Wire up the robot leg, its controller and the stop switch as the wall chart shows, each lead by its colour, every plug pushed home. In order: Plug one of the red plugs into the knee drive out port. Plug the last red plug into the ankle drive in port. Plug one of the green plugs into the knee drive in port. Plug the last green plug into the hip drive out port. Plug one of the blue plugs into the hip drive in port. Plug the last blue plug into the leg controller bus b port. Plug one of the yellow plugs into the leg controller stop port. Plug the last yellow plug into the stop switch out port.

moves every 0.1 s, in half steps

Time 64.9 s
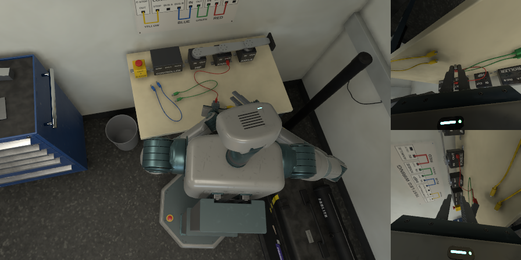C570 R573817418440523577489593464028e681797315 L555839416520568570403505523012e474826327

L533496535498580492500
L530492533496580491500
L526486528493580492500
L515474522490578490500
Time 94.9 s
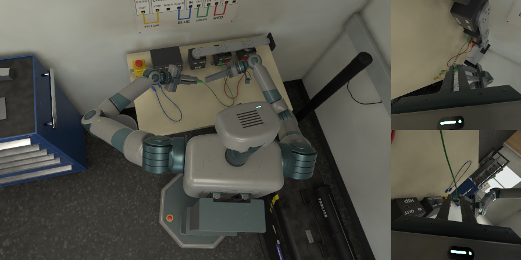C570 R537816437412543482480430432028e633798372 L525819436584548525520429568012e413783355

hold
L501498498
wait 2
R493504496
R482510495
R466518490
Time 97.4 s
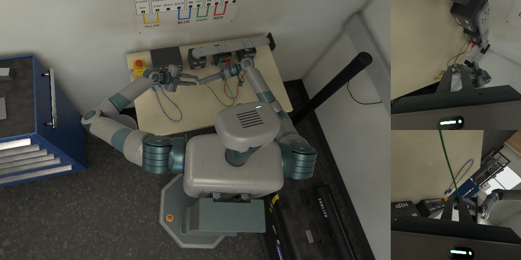C570 R529821435411543482480430432015e628801372 L525819436584548525520429568024e413782355

L469482490499500502500
L445472487496502503500
L424474489491504511500
L412484494482508520500
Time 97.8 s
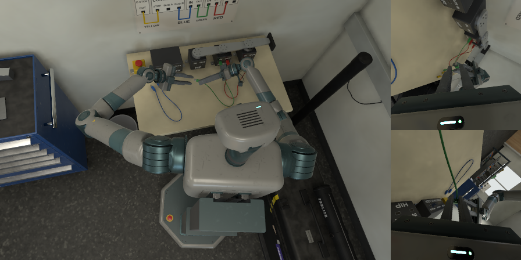C570 R529821435411543482480430432015e628801372 L516815435583551523523432569024e409779352

R503500499502504501500 L408500505476512530500
R504504505505508498500 L409516515470514541500
R508512514512518495500 L412524522469518547500
R512518523521532491500 L413528524471520552500e531442588
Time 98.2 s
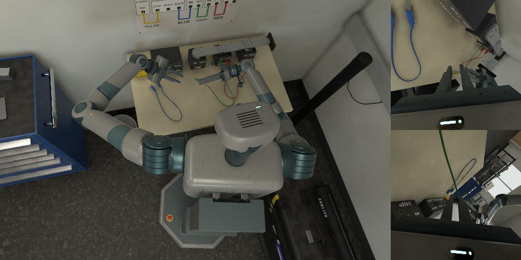C570 R529822437411545488475433431015e629802370 L502818437572569508541449576024e407770359

R518526533530544487500 L411528523472524558500
R521532540538554482500 L409528522477526561500
R523534545541560477500 L408530524481528563500
R523534549541564472500 L407536526485528560500
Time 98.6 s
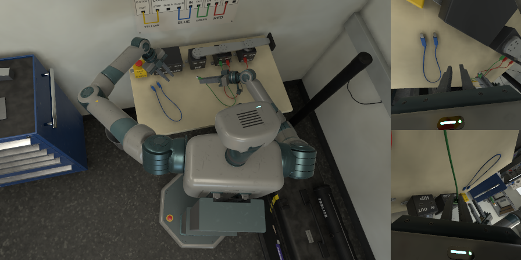C570 R532828443418553522448450430015e634807360 L487823441547588489563475573024e413762372

R522532551537564470500e467552431 L406542528489526556500
R522532551535564467500e434556433 L407548526493524549500
R522532551531564465500e403556436 L418546523497520537500
R523532549529564461500 L437538515499514527500
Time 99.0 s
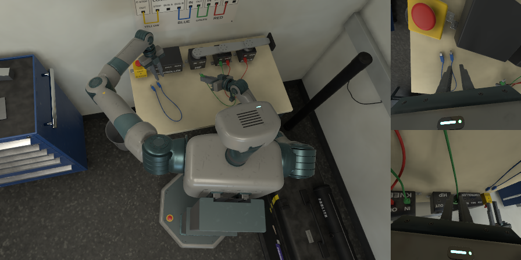C570 R535834451442559556421473445015e628815350 L474830446522596481576495565024e420758381

R523532552524564461500 L458526509499510518500
R522532551520560461500 L479514504
R516530553514550467500
R508528551509534475500
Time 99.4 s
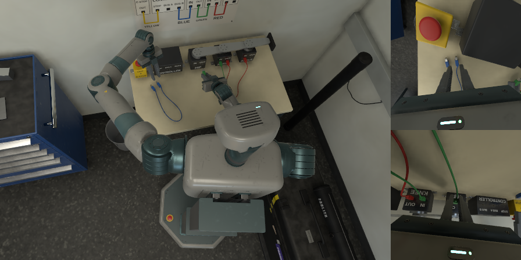C570 R538839460473560576405495470015e608821343 L469833447516597480578500563024e422758383

R502522545504522484500
R499516534
R497510521
R499504511
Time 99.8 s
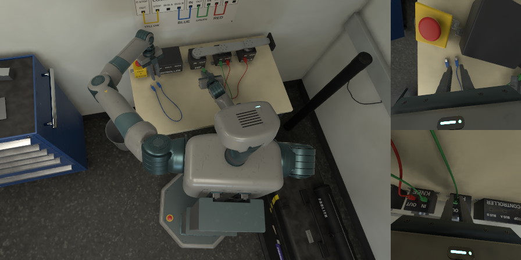C570 R538842466482560578403500477015e599820345 L469833447516597480578500563024e423758383

hold
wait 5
R501496498
R501494503
R501492507
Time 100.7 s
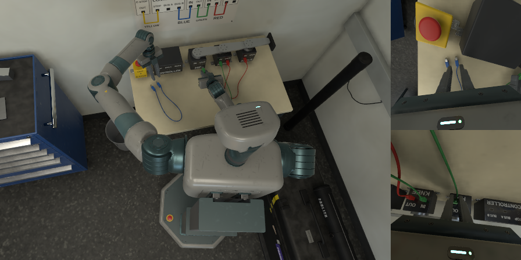C570 R537842466482560578403500477015e599819346 L469833447516597480578500563024e423758383

R500494512
R499496513
R497496514
R498496512
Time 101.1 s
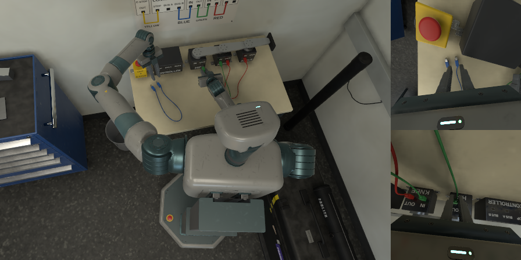C570 R537841468482560578403500477015e598818348 L469833447516597480578500563024e423758383

R498498512
R499498513
R499498513
R498498515
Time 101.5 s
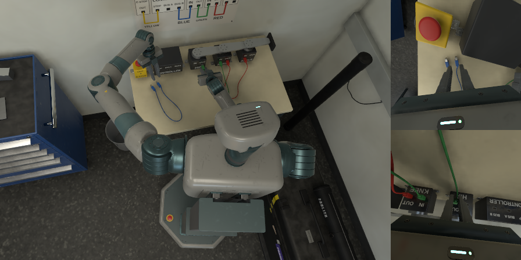C570 R536841470482560578403500477015e597818349 L469833447516597480578500563024e423758383

R498498515
R497498517
R497498517
R497498521
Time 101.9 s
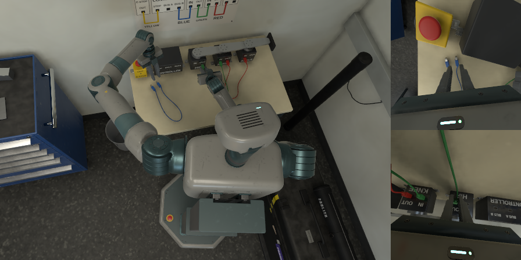C570 R536841472482560578403500477015e597817351 L470833446516597480578500563024e423758383

R495498525
R495498525
R500498500500500500500
hold
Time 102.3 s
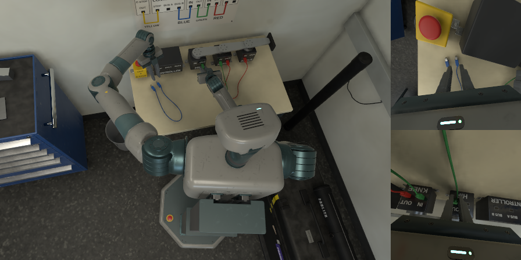C570 R536841473482561577403500477015e596816352 L470833446516597480578500563024e423758383

hold
hold
hold
hold
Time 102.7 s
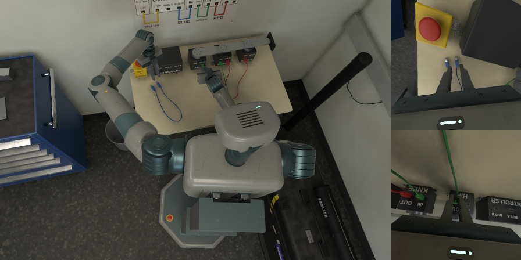C570 R536841473482561577403500477015e596816352 L469833447516597480578500563024e423758383

R501498498500500500500
hold
hold
hold
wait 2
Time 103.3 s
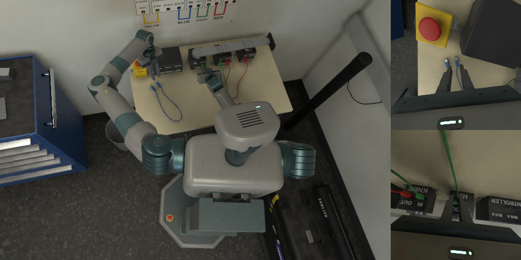C570 R536841473482561577403500477015e596816352 L469833447516597480578500563024e423758383

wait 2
R502498497500500500513 L502500497
L504508497
L506522497
L508546498
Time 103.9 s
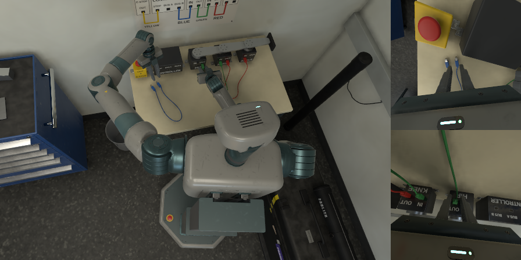C570 R536841472482561577403500477028e596816351 L470835446516597480578500563024e423758383

L510568499500502500500
R503498499 L508572498
R503496499 L508566498
R504488493502500501500 L505546498
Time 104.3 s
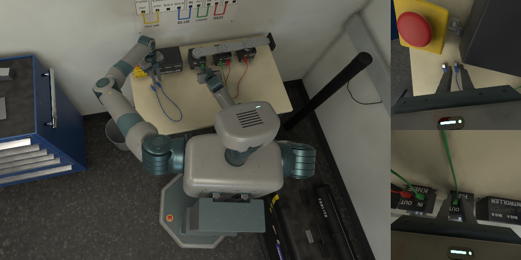C570 R536841472482561577403500477028e596816351 L471845447516596479578500562024e427763384

R504478484502498501500 L502528497502500501476
R511458465501498503500
R514438446501496503500 L501504498
R522424425500494509500
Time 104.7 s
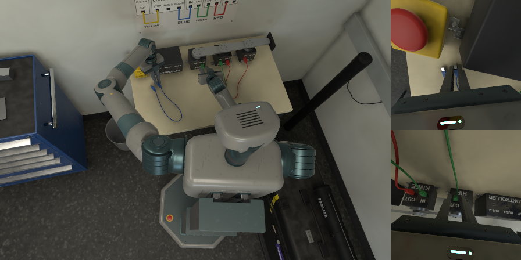C570 R537836468481561577403500476028e598818349 L471848447516597480578500562012e427765383

R524420408498490512500
R530424393495484518500
R534428386493480521500
R534432382491478525500
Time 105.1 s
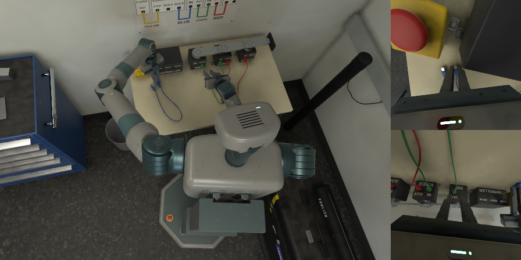C570 R541824453471560574405491470028e607821342 L471848447516596479578500562012e428765384

R534434382488476525500e590508459
R532436385489478524500e587504464
R529442395490478522500e579500469
R522454416491482516500
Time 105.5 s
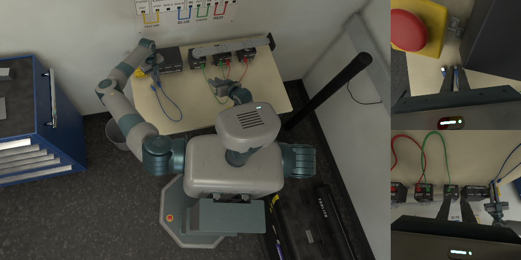C570 R547815435455559567411478460028e620823335 L471848447516596479578500562012e428765384

R515468440493488512500
R510480466
hold
R501496494499498502500
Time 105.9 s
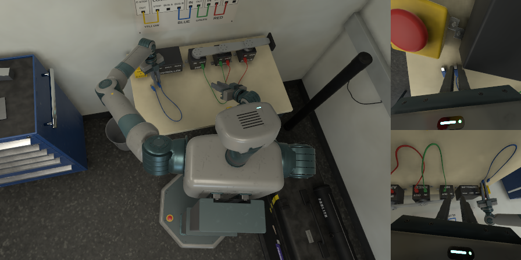C570 R549811428449559563415472456028e625823333 L471848447516596479578500562012e428765384

hold
R501498498
hold
L502502497
R497500501499498502500 L502494497
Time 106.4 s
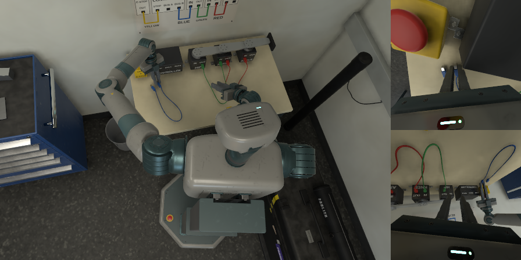C570 R549811428448558562415472456028e625823333 L471848447516597479578500562012e428765384

R490504501 L502480497
R478510506499494506500 L506452497502500497500
R466514508497490510500 L515424497506500494500
R459518511496488511500 L540414495513502482500
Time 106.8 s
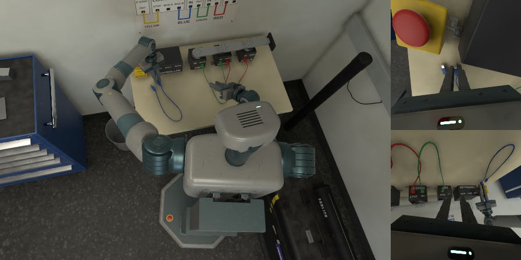C570 R546812429445558560417469454028e625823333 L472843447517597481578498562012e425763383

R456518512495486513500 L565422491521504471500e453486469
R465514510497488510500 L593436486531504458500
R475510507498492508500 L612448485537504450500
R486504504 L624456483541504443500
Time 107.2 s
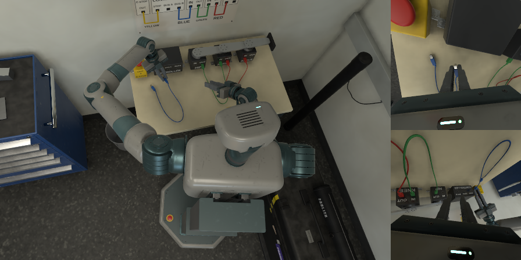C570 R539815431438556555422463449028e624822335 L483833445534594494577476559012e417762376

R494502499499498502500 L632458482542506441500
L633460483541506438500
R501500498 L633460483542506437500
L632462485542504437500
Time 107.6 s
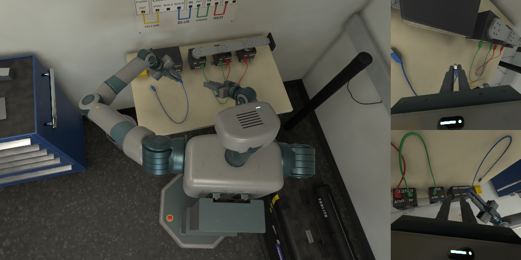C570 R538815431437556554423463449028e623822336 L504827443561578512566441547012e413771366

L631462484542504437500
L625464485540504440500
L615466487538504445500e542588455
L588474490529502457500e541572463
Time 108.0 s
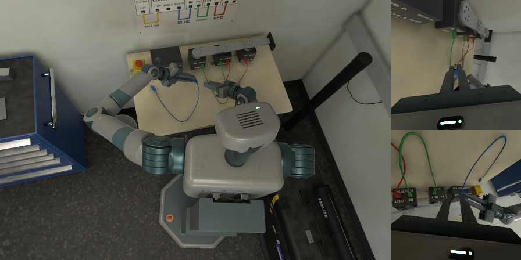C570 R538815431437556554423463449028e623822336 L524822441583550524543415529012e416784357

L561482493521500471500
L534490496512500484500
L518494496
L508496498502500497500
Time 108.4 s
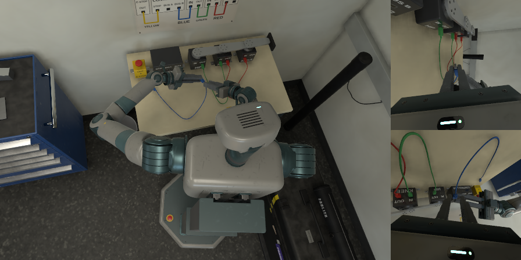C570 R538815431437556554423463449028e623822336 L531819440589537528532408521012e420790354

hold
hold
hold
R496504503
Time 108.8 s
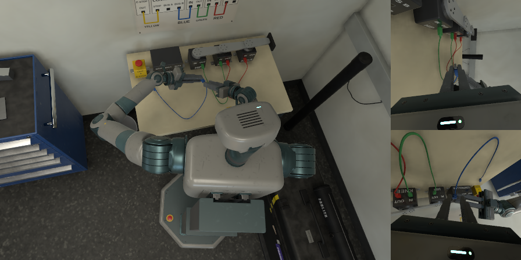C570 R538815431437556554423463449028e623822336 L531819440589536528531407521012e420790354

R490512510500498500500
R479522520
R471528527499496502500
R473526524
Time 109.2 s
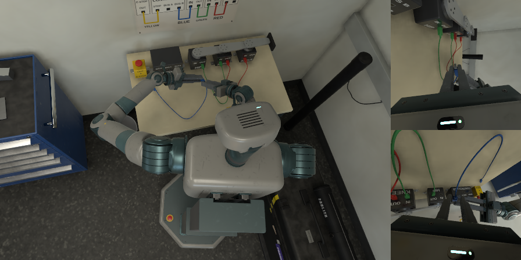C570 R535819435436556553423462448028e622822337 L531819440589536528531407521012e420790354

R480518519
R491510509
hold
hold
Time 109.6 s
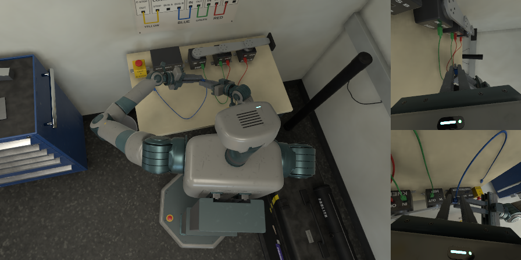C570 R533821437436556553424462448028e620821338 L531819440589536528531407521012e420790354

R501498498500500500472
hold
hold
hold
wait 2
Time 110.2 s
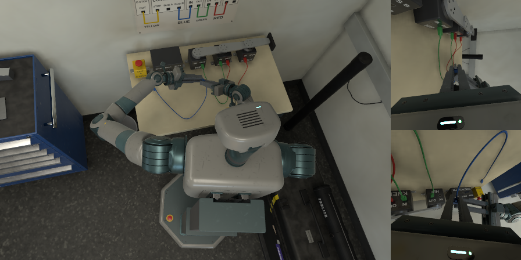C570 R533821437436556553424462448015e620821339 L531819440589536528531407521012e420790354

L504498497500500500512
hold
hold
L501498498
L495496497
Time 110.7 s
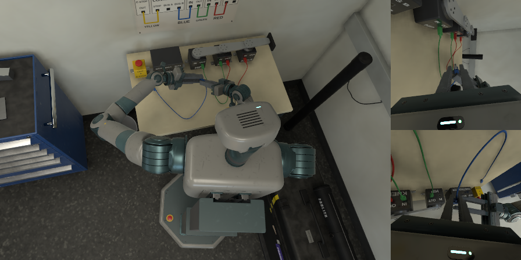C570 R533821437436556553424462448015e620821339 L531819440589536527531407521024e420791354

L487492495
L467486489499498502500
L444480482497498505500
L421480481493496512500
